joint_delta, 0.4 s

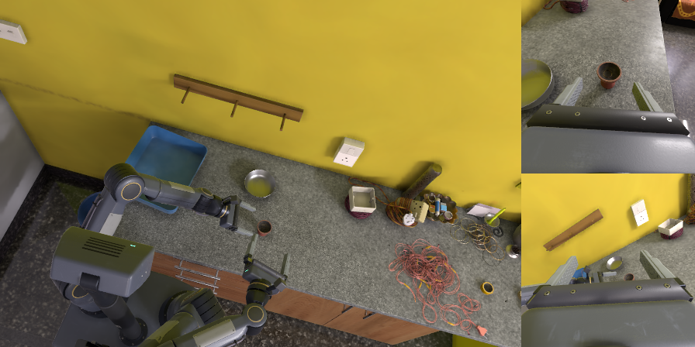R joints 39 -56 -17 137 55 48 114, 258 -348 359, 98 -3 -19, -11 -91 -40, 110. L joints -33 60 7 91 86 19 50, 439 -274 84, 12 -83 -54, -99 -14 0, 88. Torso joints 516. Camera -190 -248 1576, 49 -1 -87, 23 -96 14

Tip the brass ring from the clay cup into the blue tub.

L489560511445517484484500
